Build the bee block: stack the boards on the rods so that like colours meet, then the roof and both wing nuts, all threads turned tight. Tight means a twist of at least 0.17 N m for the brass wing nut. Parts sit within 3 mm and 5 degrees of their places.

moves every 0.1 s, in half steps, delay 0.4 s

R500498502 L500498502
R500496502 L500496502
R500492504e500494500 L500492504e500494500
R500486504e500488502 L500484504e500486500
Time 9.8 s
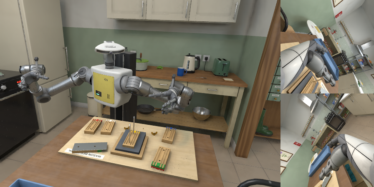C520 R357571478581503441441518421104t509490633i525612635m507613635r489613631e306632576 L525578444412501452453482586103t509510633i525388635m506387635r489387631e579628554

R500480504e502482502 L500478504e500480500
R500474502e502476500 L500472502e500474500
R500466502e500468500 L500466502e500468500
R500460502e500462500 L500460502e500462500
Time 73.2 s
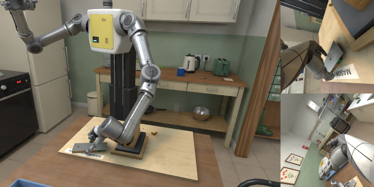C520 R357471478581503441441518421104t509490633i525612635m507613635r489613631e306532576 L444637428439579493512501401047t511493634i516405635m507453580r489456571e516553466

Li500502500
Lt500496500i500505500
Lt501493500i500508500
Lt501490500i500510500
Lt501490500i500505500
Lt499503500i500505500
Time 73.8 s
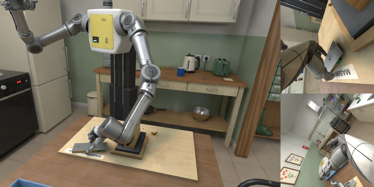C520 R357471478581503441441518421104t509490633i525612635m507613635r489613631e306532576 L444637428439579493512500401046t512492634i516407635m507453580r489456571e516553466

Lt500498500i501506500
Lt500489499i502516498m500500497r500500498
Lt502476496i503522496r500500497
Lt502474495i503522495m500500496r500500497
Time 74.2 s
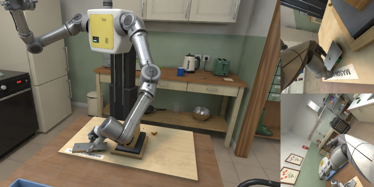C520 R357471478581503441441518421104t509490633i525612635m507613635r489613631e306532576 L444637428439579493512500401036t513485634i516414636m507453580r489456571e516553466

Lt502473495i502523495m500500497r500500497
Lt502474495i502524494m500500497r500500497
Lt502474496m500500497r500500497
Lt502474496m500500497r500499497
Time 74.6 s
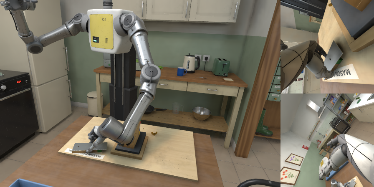C520 R357471478581503441441518421104t509490633i525612635m507613635r489613631e306532576 L444637428439579493512500401034t513486634i517418635m507453577r489456569e516553466

Lt502474496i502524495m500500497r500499497
L500496502t502474495m500500497r500499497
L500486502t502474495m500500497r500499497
L502472502t502474495m500499497
L502452502500494500500t502474495r500499499
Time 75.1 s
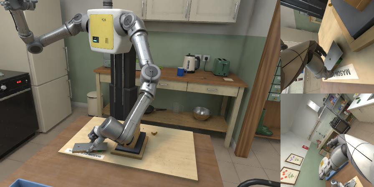C520 R357471478581503441441518421104t509490633i525612635m507613635r489613631e306532576 L444637428439579493512500401034t513486634i517418635m507453573r489456565e516553466

L504434504500488500500t502474495m500499499r500499499
L517422510500480500500t502474495
L529416515500470502500t502475495
L548422522500460502500t502475495
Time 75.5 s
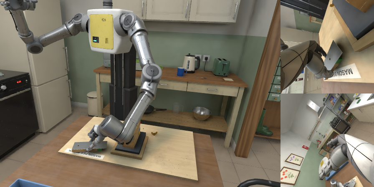C520 R357471478581503441441518421104t509490633i525612635m507613635r489613631e306532576 L444634428439579493512500401034t513485634i516417635m507453569r489455561e518552465

L564430530500452502500t502475495
L577438533502450502500t502475496e612456576
L587446536502448502500t502475496
L589450538500448502500t502475496
